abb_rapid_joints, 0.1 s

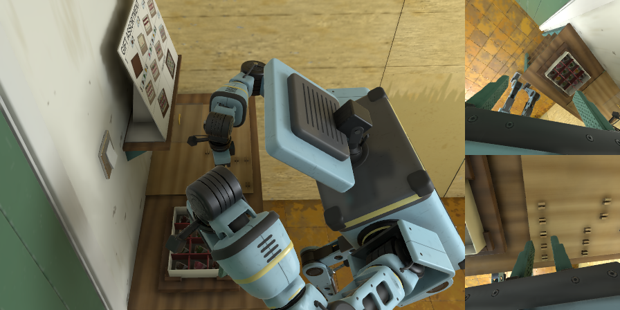R joints 124 48 -82 118 92 -102 64, 458 -223 110, 2 -10 -100, 10 -99 10, 29. L joints 156 42 -79 82 -65 115 -102, 496 249 396, 9 -14 -99, 44 -88 16, 110. Torso joints 313. Camera 473 722 1150, -4 -69 -72, -100 7 -1
T_ROB_R: MoveAbsJ [124.1,47.9,-81.8,118.1,91.8,-102.4,63.9], vmax, fine, tool0;
T_ROB_R: g_MoveTo 28.9;
T_ROB_L: MoveAbsJ [156.5,41.7,-79.3,82.4,-64.6,115.0,-102.2], vmax, fine, tool0;
T_ROB_L: g_MoveTo 110.0;
Set_torso [312.9];

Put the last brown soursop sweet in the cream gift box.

T_ROB_R: MoveAbsJ [123.2,55.0,-81.7,118.2,92.1,-104.3,78.5], vmax, fine, tool0;
